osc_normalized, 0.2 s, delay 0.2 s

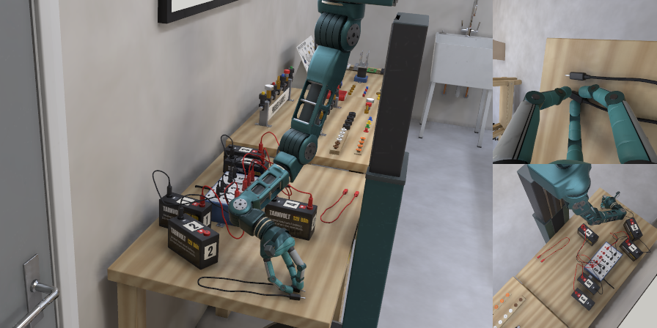R 58 384 18, -56 23 -80, 74 -30 -60, 16, tips 0 -15 152, 14 8 152, -14 8 152. Base. Camera -135 1632 888, 25 -89 -39, -95 -29 6

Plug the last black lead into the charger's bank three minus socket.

[0.000, 0.000, 0.000, 0.000, 0.000, 0.000, 0.83, 0.000, 0.009, -0.008, -0.025, -0.016, -0.011, 0.026, -0.012, -0.012, 0.000, 0.000, 0.000]
